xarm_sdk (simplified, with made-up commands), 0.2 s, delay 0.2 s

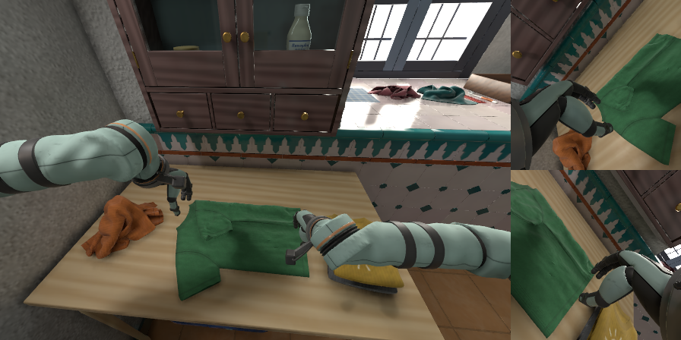R 451 -82 913, 12 0 -99, 98 17 12, 40, tips 13 13 104, 18 66 106, 3 66 105. L 440 212 1025, -17 0 -99, -99 0 17, 41, tips 13 -13 105, 18 -66 106, 3 -66 105. Base. Head 5 30. Camera 162 8 1359, 78 7 -62, 9 -100 -1
right.set_servo_cartesian([451.0, -82.5, 913.1, 173.2, 1.1, 99.9])
right.set_gripper_position(426)
right.move_thumb(13.1, 12.8, 104.3)
right.move_index(18.0, 65.9, 105.5)
right.move_middle(3.4, 65.9, 105.3)
left.set_servo_cartesian([440.4, 211.9, 1024.6, 170.2, 0.0, -89.7])
left.set_gripper_position(430)
left.move_thumb(13.0, -12.6, 104.7)
left.move_index(18.0, -65.9, 105.7)
left.move_middle(3.1, -66.1, 105.4)
base.move(0.0, 0.0, 0.0)
head.move(5.0, 30.0)

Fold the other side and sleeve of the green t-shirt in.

right.set_servo_cartesian([427.1, -97.6, 902.5, 179.9, 0.3, 90.5])
right.set_gripper_position(425)
right.move_thumb(13.0, 12.1, 104.4)
left.set_servo_cartesian([440.6, 211.8, 1024.7, 170.2, 0.0, -89.7])
left.move_thumb(12.9, -12.5, 104.2)
left.move_index(17.7, -66.4, 105.4)
left.move_middle(3.6, -65.6, 105.4)
base.move(-0.1, 0.0, 0.0)
